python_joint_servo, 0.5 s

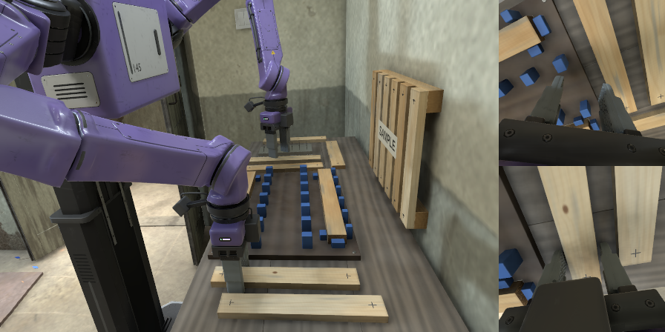R joints 59 71 81 121 -100 -76 79, 348 -271 812, 0 0 -100, 2 -100 0, 49. L joints 128 11 16 120 -60 -24 40, 394 180 884, 1 -1 -100, 54 84 0, 49. Torso joints 831. Base. Camera 476 -708 1193, -18 91 -36, 98 16 -10
right.servo_j([1.033, 1.233, 1.414, 2.116, -1.740, -1.321, 1.376])
right.gripper.move(0.049)
left.servo_j([2.230, 0.188, 0.287, 2.101, -1.045, -0.425, 0.694])
left.gripper.move(0.049)
torso.move(0.831)
base.move(0.000, 0.000, 0.000)

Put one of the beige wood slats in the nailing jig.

right.servo_j([1.028, 1.231, 1.411, 2.110, -1.747, -1.313, 1.373])
left.servo_j([2.341, -0.034, 0.103, 2.307, -1.048, -0.070, 1.042])
